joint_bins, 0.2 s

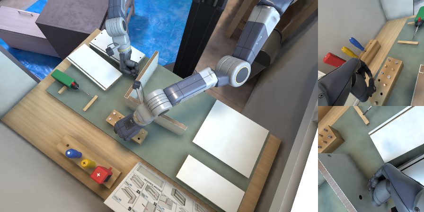R joints 97 48 -117 109 59 -62 103, 370 -166 73, 9 86 -50, 28 -50 -82, 0, tips 21 44 80, 18 47 124, 6 44 74, -10 40 66, -22 39 60. L joints -11 59 -42 42 38 -55 -4, 633 -96 119, -2 -2 -100, -76 65 0, 0, tips 17 -35 106, 19 -54 108, 6 -44 65, -10 -41 58, -22 -41 52. Torso joints 681. Base. Camera 762 39 840, -35 -7 -93, -38 92 7

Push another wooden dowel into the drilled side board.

128 128 128 128 128 128 128 0 128 128 128 128 128 128 128 128 128 128 128 128 128 128 128 135 137 127 142 133 104 151 1 128 128 128 128 128 128 128 128 128 128 128 128 128 128 128 128 128 128 128
